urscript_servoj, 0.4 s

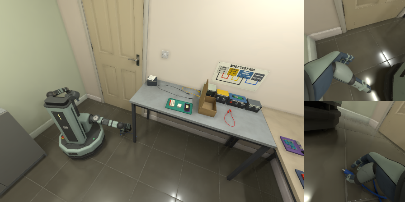R joints 111 102 23 82 42 -47 -135, 181 -447 21, -32 38 -87, 78 62 -2, 13, tips 12 21 104, 13 57 105, 5 36 62, -9 34 55. L joints 150 28 1 88 -8 -66 0, 472 249 380, -61 -42 -68, -79 23 57, 81, tips 13 10 103, 18 -89 104, 3 -89 105, -11 -90 102. Torso joints 14. Base. Camera -983 -830 1666, 77 -3 -64, 2 -100 7
servoj([1.9414, 1.7860, 0.3946, 1.4287, 0.7381, -0.8155, -2.3507]) # right
rq_move(213) # right
set_thumb([0.012, 0.021, 0.104]) # right
set_index([0.013, 0.057, 0.105]) # right
set_middle([0.005, 0.036, 0.062]) # right
set_ring([-0.009, 0.034, 0.055]) # right
servoj([2.6163, 0.4803, 0.0091, 1.5285, -0.1466, -1.1580, -0.0083]) # left
rq_move(0) # left
set_thumb([0.013, 0.010, 0.103]) # left
set_index([0.018, -0.089, 0.104]) # left
set_middle([0.003, -0.089, 0.105]) # left
set_ring([-0.011, -0.090, 0.102]) # left
set_torso([0.014])
set_base([0.000, 0.000, 0.0000])

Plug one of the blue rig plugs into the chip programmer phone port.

servoj([1.9642, 1.7795, 0.3515, 1.4258, 0.7083, -0.8164, -2.3388]) # right
rq_move(212) # right
set_thumb([0.012, 0.021, 0.105]) # right
set_index([0.012, 0.058, 0.106]) # right
set_ring([-0.009, 0.034, 0.056]) # right
